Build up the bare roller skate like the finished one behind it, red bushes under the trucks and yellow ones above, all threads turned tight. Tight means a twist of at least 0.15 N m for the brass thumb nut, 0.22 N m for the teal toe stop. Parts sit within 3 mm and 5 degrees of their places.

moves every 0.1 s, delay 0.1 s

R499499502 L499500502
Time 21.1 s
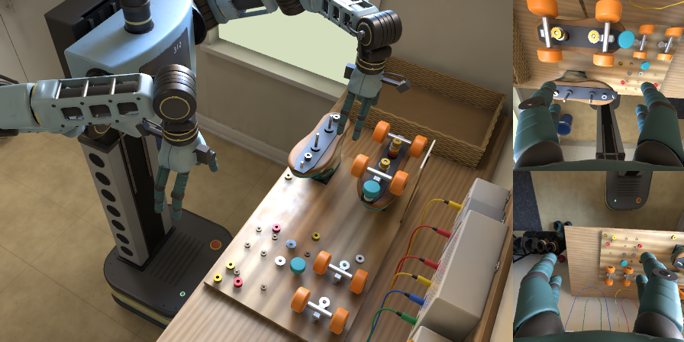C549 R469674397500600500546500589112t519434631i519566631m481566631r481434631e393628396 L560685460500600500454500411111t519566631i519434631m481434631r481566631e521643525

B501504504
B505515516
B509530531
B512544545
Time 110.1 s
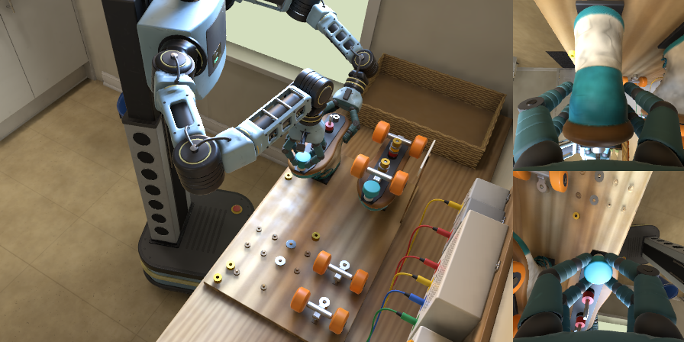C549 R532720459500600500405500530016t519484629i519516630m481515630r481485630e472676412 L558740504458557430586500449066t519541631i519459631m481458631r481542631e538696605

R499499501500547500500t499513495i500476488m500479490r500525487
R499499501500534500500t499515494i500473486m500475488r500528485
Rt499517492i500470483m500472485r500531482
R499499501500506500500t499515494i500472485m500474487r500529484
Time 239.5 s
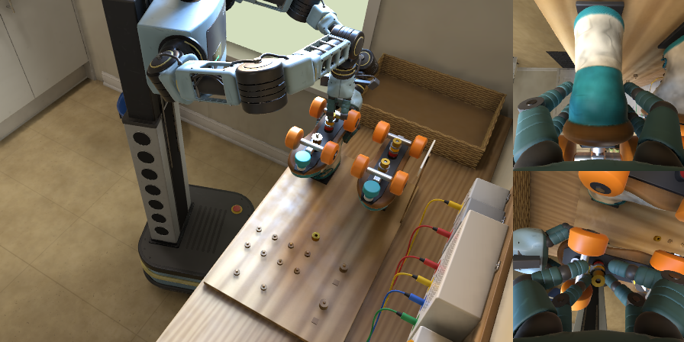C549 R557714493507600497464500407022t519481609i519519609m481516633r481483633e502646438 L558740504458557430586500449066t519541631i519459631m481458631r481542631e538697605

R491500494499574500500 Li501543487m501543487r502458488
R490500495499574500500 Li501543487m501543487r502458488
R489500498500574500500e499490507 Li501543487m501543487r502458488
R488500500500574500500e498489507 Li501543487m501543487r502458488
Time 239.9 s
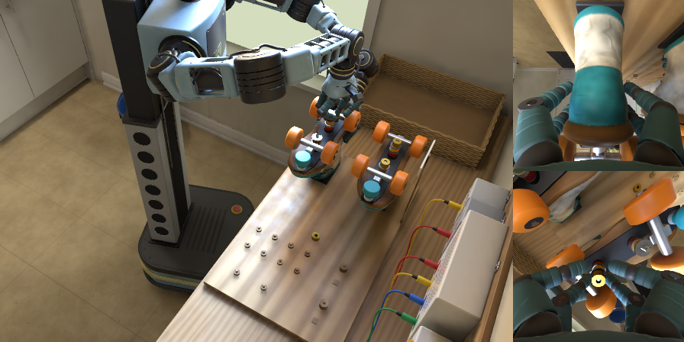C549 R554714490502600492406500467022t519481609i519519609m481516634r481484633e501642440 L558740504458557430586500449066t519541631i519459631m481458631r481542631e538697605

R488500502500574500500e498488508 Li501543487m501543487r502458488
R489500504500574500500e499489509 Li501543487m501543487r502458488
R490500507500574500500e499489509 Li501543487m501543487r502458488
R492500509500574500500e499489510 Li501543487m501543487r502457488
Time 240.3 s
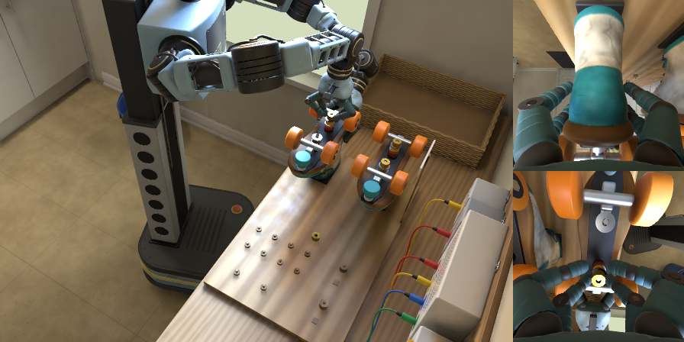C549 R550714490496600493414500550022t519481609i519519609m481516634r481484633e500638442 L558740504458557430586500449066t519541631i519459631m481458631r481542631e538697605

R494500510500574501500e498489510 Li501543487m501543487r502457488
R496500510500574501500e498489511 Li501543487m501543487r502458488
R498500511500574500500e497488512 Li501543487m501543487r502458488
R499500509500561500500e498489510 Li501543487m501543487r502458488
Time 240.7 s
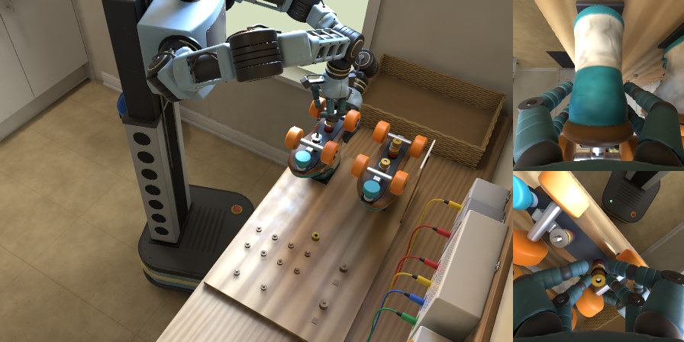C549 R548714493492600498472500596022t519481609i519519609m481516634r481484633e499634445 L558740504458557430586500449066t519541631i519459631m481458631r481542631e538697605

R500500506500538500500 Li501543487m501543487r502457488
Li501543487m501543487r502458488
Li501543487m501543487r502458488
Li501543487m501543487r502458488
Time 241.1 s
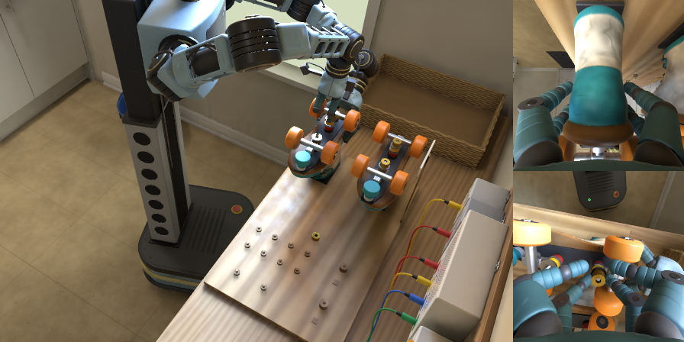C549 R548714496492600503536500593022t519481609i519519609m481516633r481483634e498631448 L558740504458557430586500449066t519541631i519459631m481458631r481542631e538697605

Li501543487m501543487r502458488
Rm500505500r500495500 Li501543487m501543487r502458488
Li501543487m501543487r502458488
Li501543487m501543487r502458488
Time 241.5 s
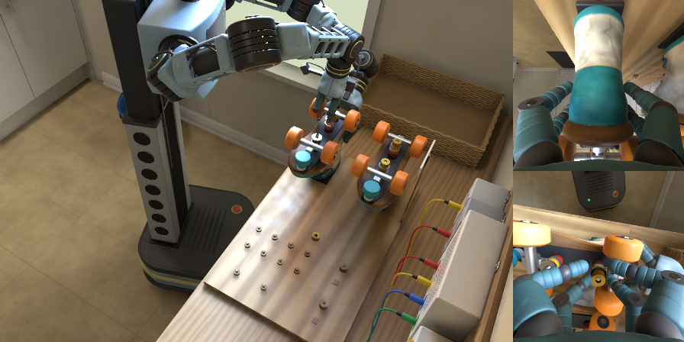C549 R548714496492600503536500593022t519481609i519519609m481516634r481483634e498631448 L558740504458557430586500449066t519541631i519459631m481458631r481542631e538697605

Rm500504499r500496499 Li501543487m501543487r502458488
Rm500502499r500498499 Li501543487m501543487r502458488
Rr500499499 Li501543487m501543487r502458488
Rm500501499r500500499 Li501543487m501543487r502458488
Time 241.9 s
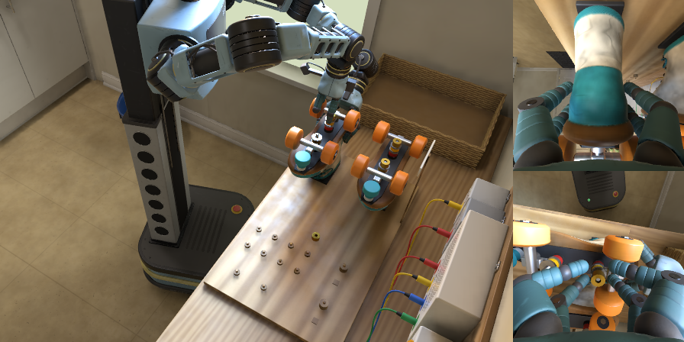C549 R548714496492600503536500593022t519481609i519519609m481521633r481478633e498631448 L558740504458557430586500449066t519541631i519459631m481458631r481542631e538697605

Rr500500499 Li501543487m501543487r502458488
Rr500500499 Li501543487m501543487r502458488
Rm500500499 Li501543487m501543487r502458488
Rm500500499 Li501543487m501543487r502458488
Li501543487m501543487r502458488
Li501543487m501543487r502458488
Li501543487m501543487r502458488
Li501543487m501543487r502458488
R498500498500487500500 Li501543487m501543487r502458488
R498500495500464500500 Li501543487m501543487r502458488
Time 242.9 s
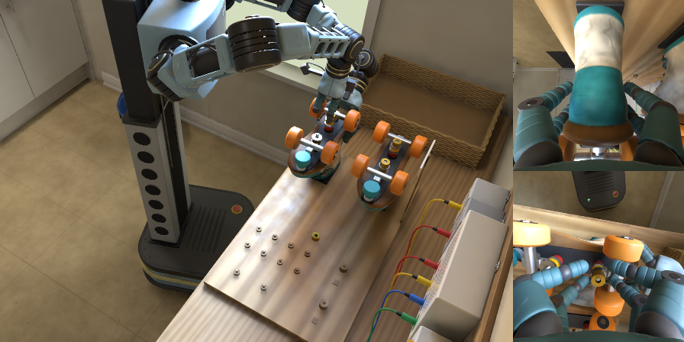C549 R548714496492600503536500593022t519481609i519519609m481522631r481478631e498631448 L558740504458557430586500449066t519541631i519459631m481458631r481542631e538697605

R498500491500443500500 Li501543487m501543487r502458488
R500499489500431500500 Li501543487m501543487r502458488
R502499489500427500500 Li501543487m501543487r502458488
R504499491500426500500 Li501543487m501543487r502458488
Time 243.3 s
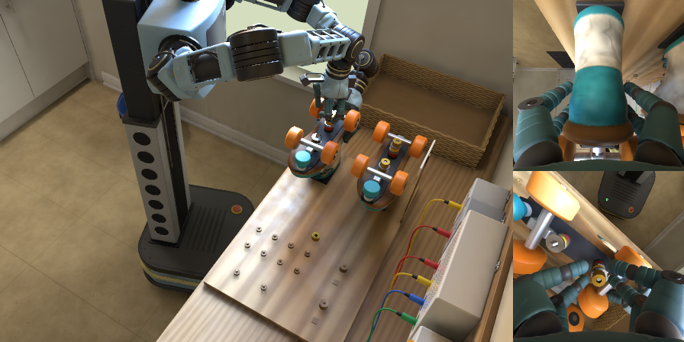C549 R548714494492600499484500599022t519481609i519519609m481522631r481478631e499634445 L558740504458557430586500449066t519541631i519459631m481458631r481542631e538697605

R506500492500426500500e504512494 Li501543487m501543487r502458488
R507500494500426500500 Li501543487m501543487r502458488
R508500496500426500500 Li501543487m501543487r502458488
R509499498500426499500 Li501543487m501543487r502458488
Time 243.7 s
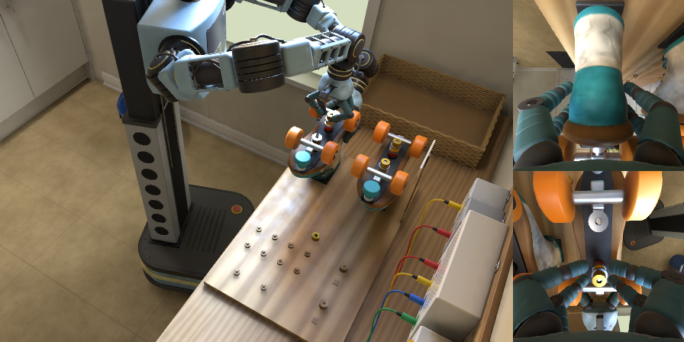C549 R551714490496600493409499542022t519481609i519519609m481522631r481478631e501639442 L558740504458557430586500449066t519541631i519459631m481458631r481542631e538697605

R509500500500426499500 Li501543487m501543487r502458488
R509499502500426499500e503510496 Li501543487m501543487r502458488
R508500505500426500500e503509497 Li501543487m501543487r502458488
R508499507500426500500 Li501543487m501543487r502458488
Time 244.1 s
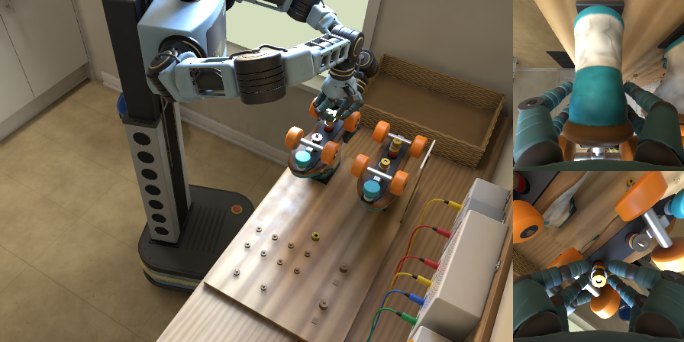C549 R554714490503600492409499458022t519481609i519519609m481522631r481478631e501643440 L558740504458557430586500449066t519541631i519459631m481458631r481542631e538697605

R506500509500426500500 Li501543487m501543487r502458488
R504499510500426499500 Li501543487m501543487r502458488
R501500510500427499500 Li501543487m501543487r502458488
R499500510500427499500e502511495 Li501543487m501543487r502458488
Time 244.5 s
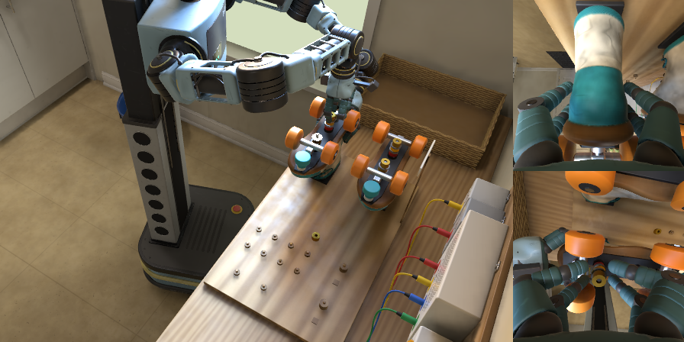C549 R557714493507600497473499404022t519481609i519519609m481522631r481478631e502647438 L558740504458557430586500449066t519541631i519459631m481458631r481542631e538697605

R497500510500426500500e502510496 Li501543487m501543487r502458488
R495499510500426500500e502510497 Li501543487m501543487r502458488
R493499509500426500500e502511497 Li501543487m501543487r502458488
R491499508501426500500 Li501543487m501543487r502458488
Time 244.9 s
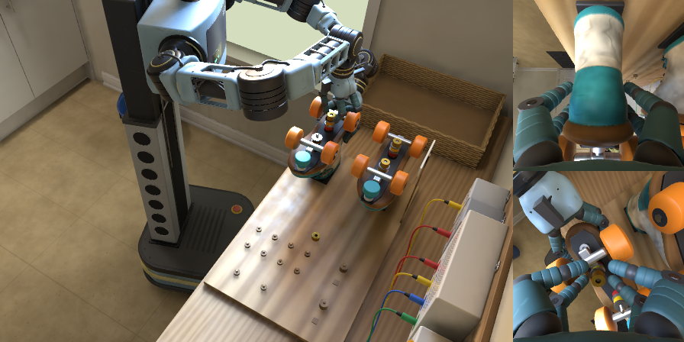C549 R556714497507600504556499417022t519481609i519519609m481522631r481478631e503650437 L558740504458557430586500449066t519541631i519459631m481458631r481542631e538697605

R490500506501426500500 Li501543487m501543487r502458488
R489500504500426500500 Li501543487m501543487r502458488
R488500502500426500500 Li501543487m501543487r502458488
R488499499500426500500e503509500 Li501543487m501543487r502458488
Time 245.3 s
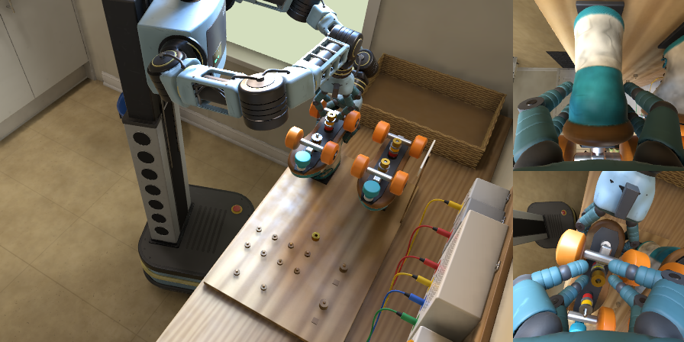C549 R553714499502600508599499488022t519481609i519519609m481522631r481478631e503654435 L558740504458557430586500449066t519541631i519459631m481458631r481542631e538697605

R490500498500439501500e502506500 Li501543487m501543487r502458488
R494500498500462500500 Li501543487m501543487r502458488
Li501543487m501543487r502458488
Li501543487m501543487r502458488
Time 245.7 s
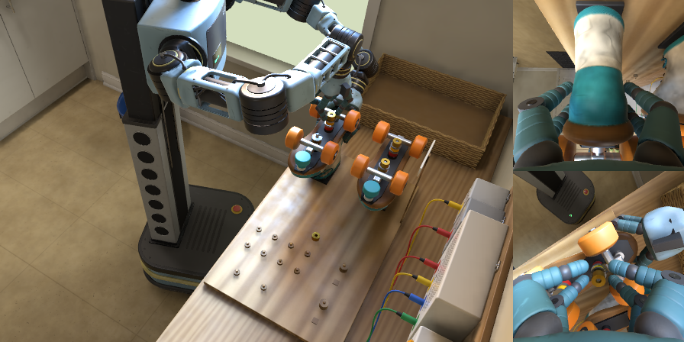C549 R550714498496600508587499549022t519481609i519519609m481522631r481478631e504657435 L558740504458557430586500449066t519541631i519459631m481458631r481542631e538697605

Li501543487m501543487r502458488
Li501543487m501543487r502458488
Rm500496501r500505500 Li501543487m501543487r502458488
Rr500504501 Li501543487m501543487r502458488
Li501543487m501543487r502458488
